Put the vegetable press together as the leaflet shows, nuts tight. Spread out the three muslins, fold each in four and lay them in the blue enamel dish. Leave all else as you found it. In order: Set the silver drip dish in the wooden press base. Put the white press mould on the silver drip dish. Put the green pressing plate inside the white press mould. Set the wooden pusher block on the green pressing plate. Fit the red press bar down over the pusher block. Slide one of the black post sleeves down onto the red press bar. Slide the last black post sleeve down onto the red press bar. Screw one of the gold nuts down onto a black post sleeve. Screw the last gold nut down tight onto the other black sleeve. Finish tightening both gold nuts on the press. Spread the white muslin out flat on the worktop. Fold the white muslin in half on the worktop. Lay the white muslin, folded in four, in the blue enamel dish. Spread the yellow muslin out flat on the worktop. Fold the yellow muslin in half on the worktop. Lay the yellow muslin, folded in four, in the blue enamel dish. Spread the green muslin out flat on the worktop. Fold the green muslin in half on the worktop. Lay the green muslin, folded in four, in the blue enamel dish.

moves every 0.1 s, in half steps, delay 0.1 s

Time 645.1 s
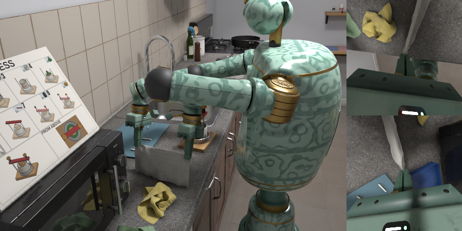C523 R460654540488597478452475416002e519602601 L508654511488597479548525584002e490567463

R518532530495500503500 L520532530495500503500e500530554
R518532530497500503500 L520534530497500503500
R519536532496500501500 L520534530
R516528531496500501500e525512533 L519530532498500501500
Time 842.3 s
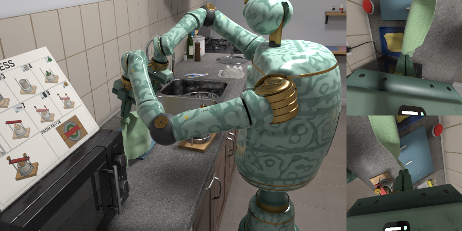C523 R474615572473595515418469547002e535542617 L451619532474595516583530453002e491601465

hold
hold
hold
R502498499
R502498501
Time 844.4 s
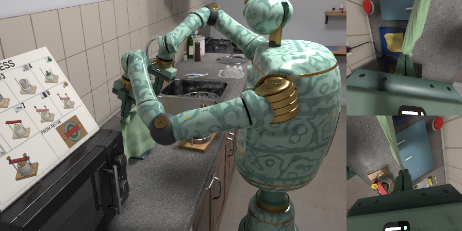C523 R478614579473595515417469547002e540542623 L451619532474595516583530453002e491601465

R507500511
R499498496
hold
hold
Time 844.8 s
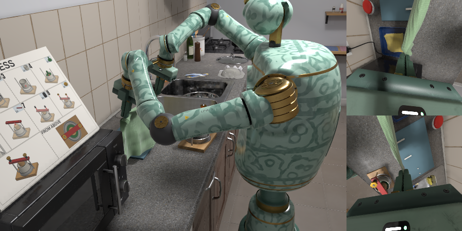C523 R479614581473595515418469547002e540542624 L451619532474595516583530453002e491601466

hold
L502498501
hold
hold
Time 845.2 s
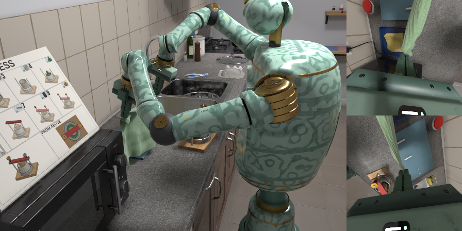C523 R478614580473595515418469547002e540542624 L451619532474595516583530453002e491601465

hold
hold
hold
hold
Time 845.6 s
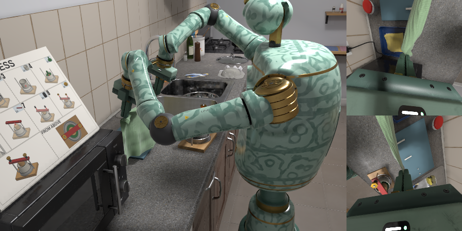C523 R478614580473595515418469547002e540542624 L451619532474595516583530453002e491601466

hold
hold
L500500500
R496502501 L496502501
R490504503502500501500 L492504502501500502500
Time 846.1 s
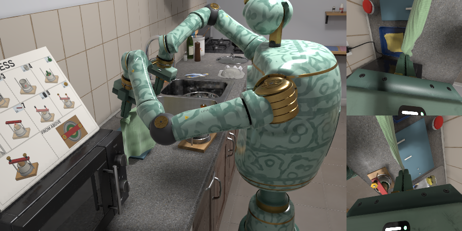C523 R478614580473595515418469547002e540542624 L451620532474595516583530453002e491601466

R485508504503500503500 L486506502501500504500
R482512503503500505500 L482510503502500506500
R484516502503500505500 L482514503502500508500
R486516502503500505500 L484516502504500507500
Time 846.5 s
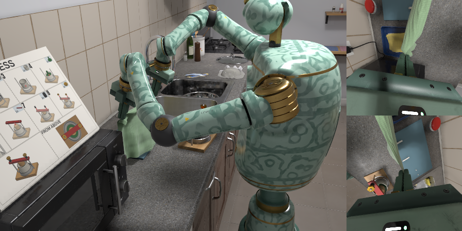C523 R474617581470594517418466547002e538543622 L447622533471594517582534453002e492604467

R487520499 L487518499503500505500
R491522498503500503500 L491522496501500504500
R498520494501500502500 L497520495
R506518492 L504518493500500500500
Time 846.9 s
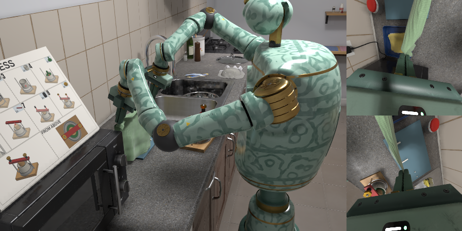C523 R472621580468593519419463546002e536545621 L445626533468593518581537454002e493607467

R514516490499500498500 L512514491499500498500
R518512489499500496500 L517512487499500496500
R519510487497500497500 L519510487497500497500
R521512486497498497500 L520512489497500497500
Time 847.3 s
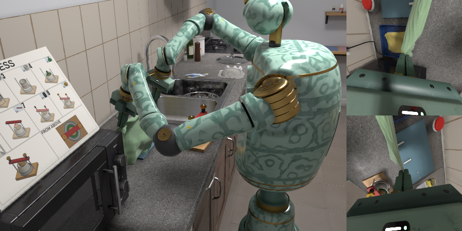C523 R475625578470594517418466547002e535546621 L448629530470594517582535454002e494610463

R522512488 L520512489497500497500e506512490
R520512489499500496500 L520512489499500496500
R520512489 L520512489
R520512489499500498500 L518514489499500498500
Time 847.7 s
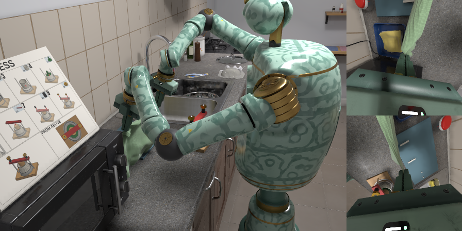C523 R479627576472595516418468546002e534547621 L452632528472595516582533453002e495612462

R516510490499500498500 L514510490498500499500
R511508493 L511506493
L505502497499500498500
L502502499
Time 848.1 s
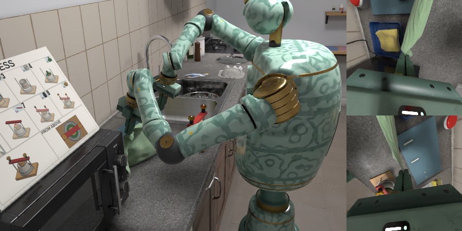C523 R482629574473595516417469547002e534547620 L454634526472595515582532453002e495613459

hold
hold
hold
hold
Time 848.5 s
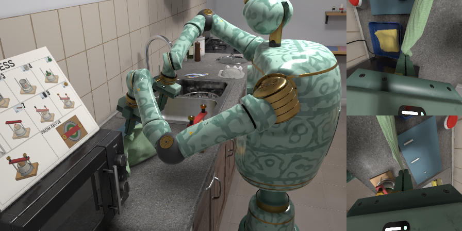C523 R482629574473595516417469547002e534547620 L454634526473595515583531453002e495613459

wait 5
R507502496 L505502497
R513508495498500499500 L511506493
R518512489 L518510489499500498500
R521514486498500499500 L521514486497500497500
R525516485499500498500 L521516486
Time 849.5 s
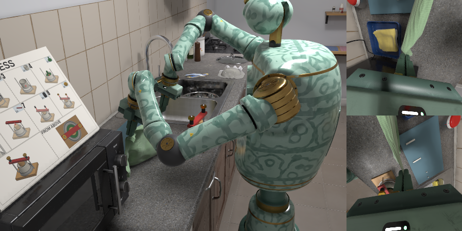C523 R484631572474595515417470547002e533547620 L457636525474595515583530453002e496615456

R525518485499500496500 L523516486
R526520487497500497500 L523518486499500496500
R526518487 L521518486
R524518488499500498500 L520518489
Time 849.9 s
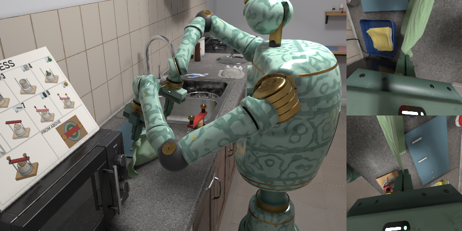C523 R489635570476596514417472547002e532548619 L461639522475596514583528453002e497616453

R523518486499500496500 L520518489498500499500
R523520486 L519520487497500497500
R524520488498500499500 L520520489e510516489
R524520488 L522520490499502498500e512520489
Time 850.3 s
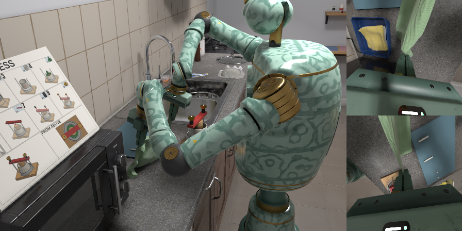C523 R494639567477596513416474548002e531549618 L465643520477596513584527452002e499618450

R522520488499500498500 L520520489499500498500e512516489
R522520488499500496500 L519520487497500497500
R522520488 L520520489
R524522488499500498500 L520522491499500498500
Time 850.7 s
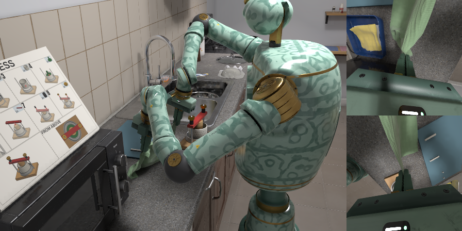C523 R498644564479597512416476548002e529551616 L469648517479597512584525452002e501622447

R522522488499500498500 L518522491499500498500
R522520488497500497500 L518520489497500497500
R522522488 L520522489497500497500
R522522488499500496500 L520522489499500496500
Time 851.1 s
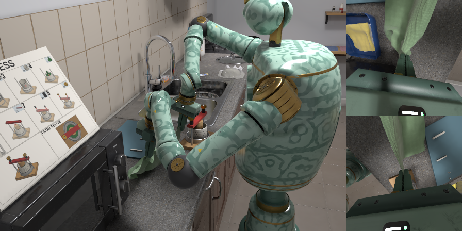C523 R503648562480597511415478548002e527554614 L473652515480597511585523452002e503624445

R522522488499500496500 L520522489499500496500
R522522488497500497500 L518520489497500497500
R522522488497500497500 L518520489497500497500
R522522490499500496500 L518522489
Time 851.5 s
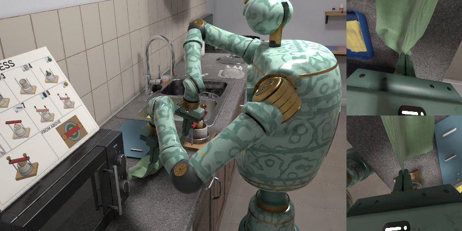C523 R507653559483598509415480549002e524557612 L477657513483598510585520452002e506626442

R522522488499500496500 L520522489499500496500
R522522488497500497500 L520522489497500497500e515516494
R520524489497500497500 L520522489497500497500
R520524491499500496500 L518522491497500497500
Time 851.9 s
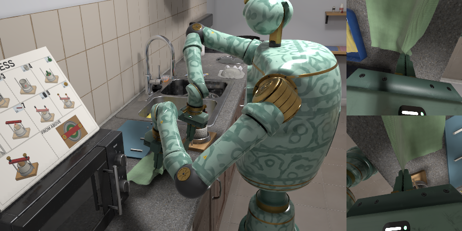C523 R512658557485599508414483549002e522560610 L481662511485599509586517451002e509629440

R520522491499500496500 L518522489497500497500
R516518492 L514518492499500496500
R511512493498500499500 L511512495
R507508496 L505506497
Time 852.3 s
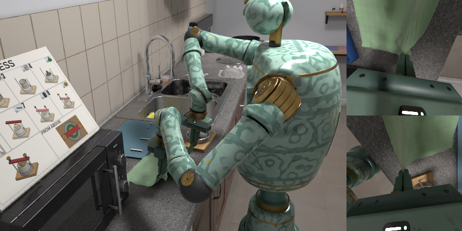C523 R515663555487599507414485549002e520564608 L485666509488599507586514451002e511631438

hold
hold
hold
R502502499 L503502497
R503506497499500498500 L505506497498500499500
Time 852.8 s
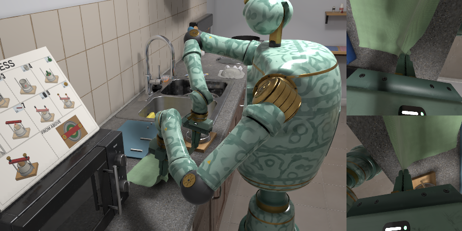C523 R516664554488599506414486549002e520565608 L485667508488599507586514451002e512632438

R507510494 L509510494
R509514494499500498500 L510512491
R511516493499500496500 L510514491499500498500
R510516491 L510514491499500496500
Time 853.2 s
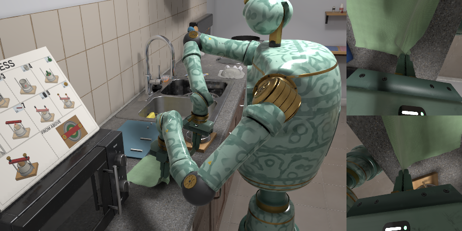C523 R517667553489599506414488549002e519568607 L487670507489599506586513451002e514633436

R510516491499498498500 L510512491497500497500
R511516493499498498500 L510514491
R509516494499500496500 L510514491498500499500
R509516494 L510514491
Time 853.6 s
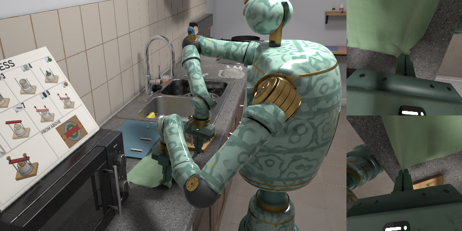C523 R519670551491599505413489549002e518571605 L489672505491599505586511451002e515633435

R509516494 L510514491499502496500
R509516494 L510514491
R509516494 L510514491498500499500
R509518494501500502500 L510514491498500499500
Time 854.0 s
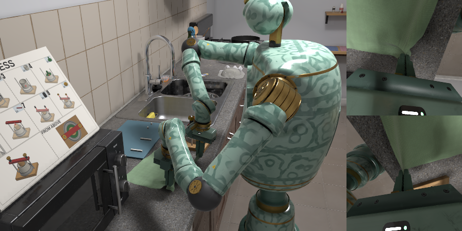C523 R521674550492600505413490549002e517574604 L491676503493600504586508450002e517635434

R507518494 L510514491497500497500
R507516494502500501500 L510514491
R505512495502500501500 L509512494499500496500e512510499
R505508497 L505510497e510510499
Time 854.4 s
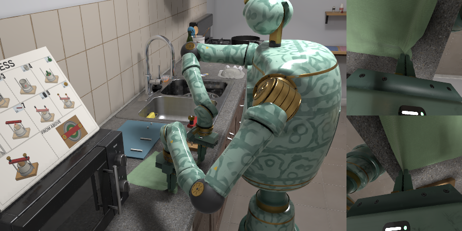C523 R522678548491599506414489549002e516578600 L493679501495600502586506450002e519636433

R504504499501500502500
hold
hold
hold
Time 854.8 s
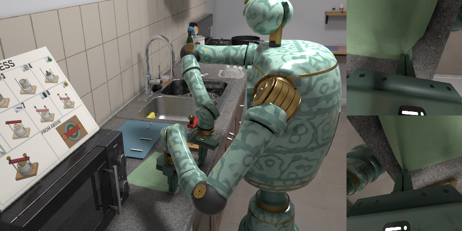C523 R523678548489599506414487549002e516578600 L493680501495600502587505450002e519637433

L502500499
L502502499
hold
L500504500
L500504500
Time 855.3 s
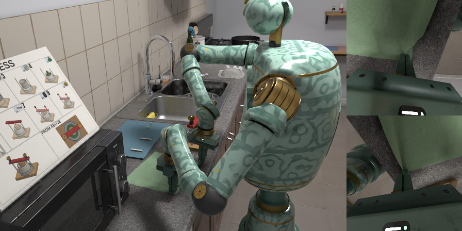C523 R523678548489599506414487549002e516578600 L494680501495600502587505450002e520637433

L499504498
hold
hold
L502504499498500501510
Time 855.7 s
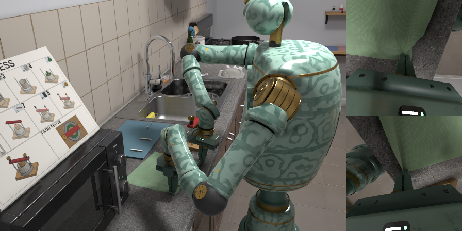C523 R523678548489599506414487549002e516578600 L494681501496600503587505450002e520637433

L503504497498500501506
L505504497
L505504497500500500504
L505504497500500500509
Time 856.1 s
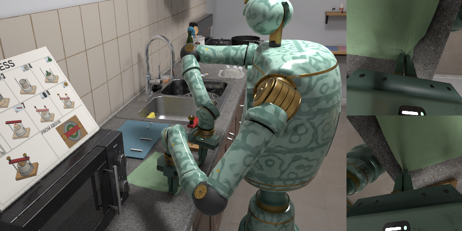C523 R523679548489599506414488549002e516578600 L494681501495600502587505450006e520637432

L505504497
L508504498500500500505
L508504498
L507504496500500500505
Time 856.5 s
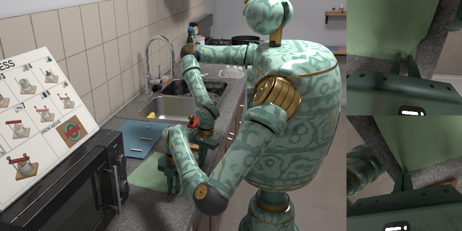C523 R523679548489599506414488549002e516578600 L495681500495600502587505450019e520637432

L505504497
L505502497500500500505
L505504497
L505504497500500500505
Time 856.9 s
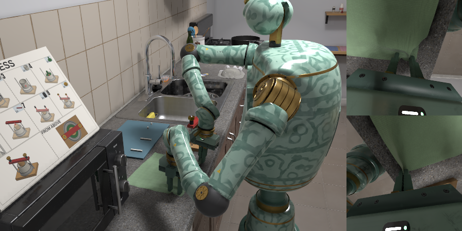C523 R523679548489599506414488549002e516578600 L496680500495600503587505450028e521637431

L507504496
L507504496500500500505
L507502496
hold
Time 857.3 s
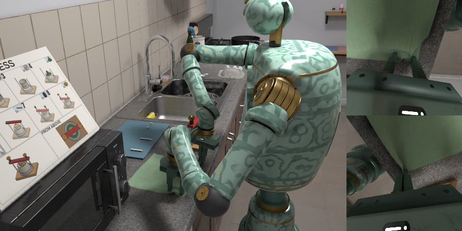C523 R523679548489599506414488549002e516578600 L497680499495600502587505451038e521637430

hold
hold
R504502499500500500510
R507502496500500500507
R509502496
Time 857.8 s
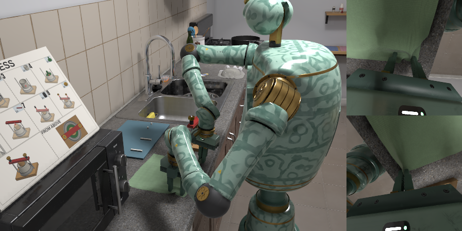C523 R523679548489599506414488549008e516579599 L497680499495600502587505450038e521637430

R509500496
R509498496
R509498494500500500506
R507498494
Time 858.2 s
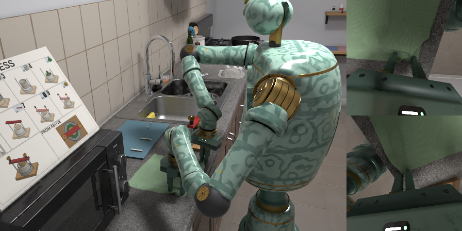C523 R525679547489599506414488549014e515579598 L497680499495600502587505450038e521637430

R509500496500500500503
R509500496
R509500496500500500504
R507500496
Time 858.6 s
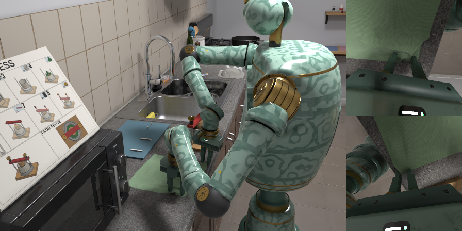C523 R527679546489599506414488549021e515579597 L497680499495600502587505450038e521637430

R507500496
hold
hold
hold
L502504501499500498500
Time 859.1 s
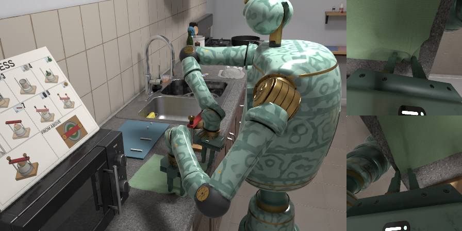C523 R528679545489599506414488549021e515580596 L497680499495600502587505450038e521637430

L502504501497500497500
L502504499497500495500
L502502499496500493500
hold
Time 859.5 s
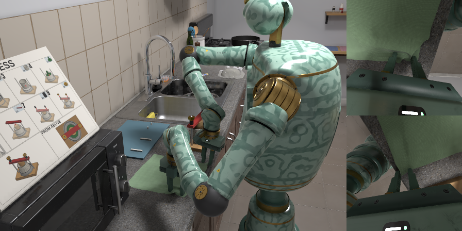C523 R528679545489599506414488549021e515580596 L497681499498600501587502451038e520636431

L502502499
L500502500500500500504
L499502502
L499504502500500500504
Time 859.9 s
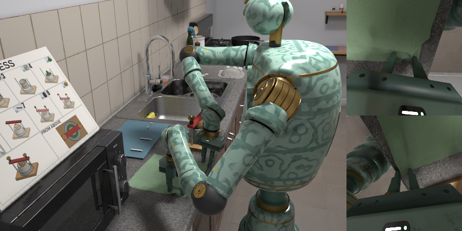C523 R528679545489599506414488549021e515580596 L497681499500600500587500451042e519636431

L497502503
L497502503500500500503
hold
L496502501500500500504
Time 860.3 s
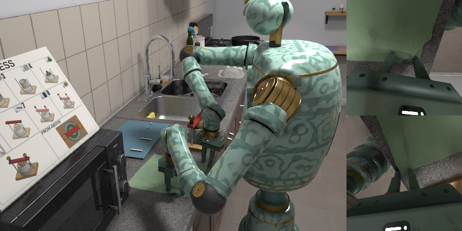C523 R528679545489599506414488549021e515580596 L496681500500600499587499451049e519636432

L497502503
L497502503
hold
hold
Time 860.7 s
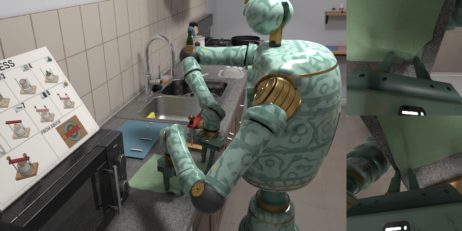C523 R528679545489599506414488549021e515580596 L496681500501600499587499451053e518636433

hold
R502484499499500496503 L500496500502500501497
R504468499497498495508 L500488500
R496452499497494495500 L502478499
R485444504496488493503 L502470501
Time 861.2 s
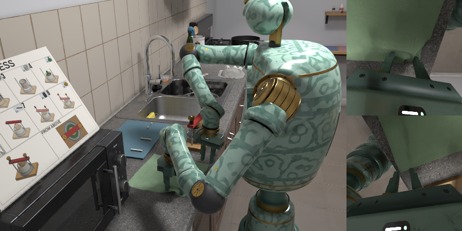C523 R528676545491599505413490549029e515577598 L496680500500600500587500451050e518635432

R469448508496484493500 L502468501501494502500
R455458512496482493500 L503468503501484502497
R448472514498476494500 L506470507500478500500
R446482514499470496504 L511472510499478498500
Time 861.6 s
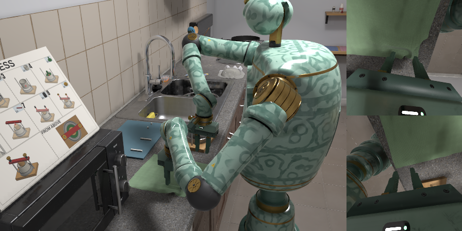C523 R522665547496600502408496539032e518568605 L496673500499600500590501455047e515631431

R445488510499464498500 L511478510500480500500
R446490508499462498500 L511484510500486500500
R446494506499462498500 L505492505
R445494504499462498504
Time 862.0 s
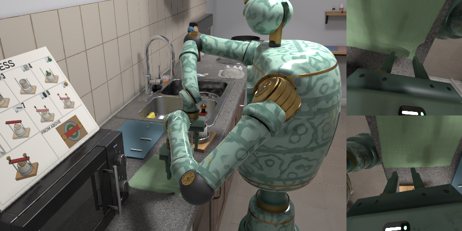C523 R510662549499600501401498516036e520568609 L498669502499600500595501468047e511628432

R445496504500462500500
R445496502500464500500
R455500501500470500500 L502500499500498500500
R467500500500478500500
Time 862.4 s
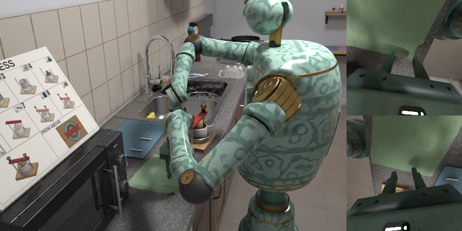C523 R498661550500600500401500488040e520572610 L498668502499600500595501469047e511628433

R484500500 L500498500
hold
hold
hold
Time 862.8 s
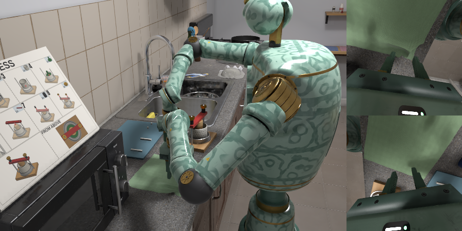C523 R494661550500600500402500479040e519574609 L498668502499600500595501470047e511627433

L501500502500508500503
L499500502500514500509
L497500503500520500500e505510505
L497500503500526500507
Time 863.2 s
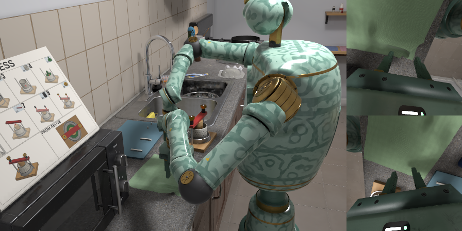C523 R494661550500600500402500479040e519574609 L498668503499600500592501461056e511628433

L497502503500530500500
L497502503500530500506
L497504503500530500500
L497506503500530500507
